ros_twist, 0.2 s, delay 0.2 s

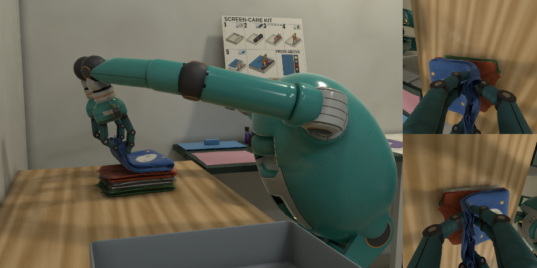R 574 -169 139, -33 -1 -95, -94 -14 32, 2, tips 0 -12 146, 12 7 148, -12 9 148. L 557 -45 137, -31 -7 -95, 94 13 -32, 0, tips 0 11 146, 12 -7 149, -12 -7 148. Base. Camera 667 1210 357, -26 -96 -14, -97 26 0

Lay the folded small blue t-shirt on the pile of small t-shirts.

right_twist: {linear: {x: 0.013, y: 0.001, z: -0.039}, angular: {x: -0.02, y: 0.04, z: 0.00}}
right_gripper: {position: 0.000}
right_thumb: {thumb_x: 0.000, thumb_y: 0.000, thumb_z: 0.000}
right_index: {index_x: 0.000, index_y: 0.000, index_z: 0.000}
right_middle: {middle_x: 0.000, middle_y: 0.000, middle_z: 0.000}
left_twist: {linear: {x: 0.014, y: 0.005, z: -0.039}, angular: {x: 0.00, y: 0.00, z: 0.00}}
left_gripper: {position: 0.000}
left_thumb: {thumb_x: 0.000, thumb_y: 0.000, thumb_z: 0.000}
left_index: {index_x: 0.000, index_y: 0.000, index_z: 0.000}
left_middle: {middle_x: 0.000, middle_y: 0.000, middle_z: 0.000}
cmd_vel: {linear: {x: 0.000, y: 0.000}, angular: {z: 0.00}}
